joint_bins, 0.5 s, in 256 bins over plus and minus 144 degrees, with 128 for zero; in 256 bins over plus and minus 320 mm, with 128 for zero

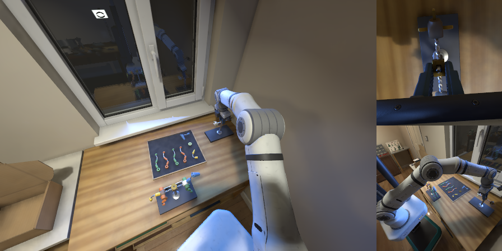R joints -53 54 62 -14 59 -104, 530 542 943, 23 -5 -97, -27 -96 -1, 17. Torso joints 516. Base. Head 52 47. Camera -27 212 1547, 42 53 -73, 78 -62 0

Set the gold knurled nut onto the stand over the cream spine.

128 128 128 128 128 128 70 128 128 128 128 128 128
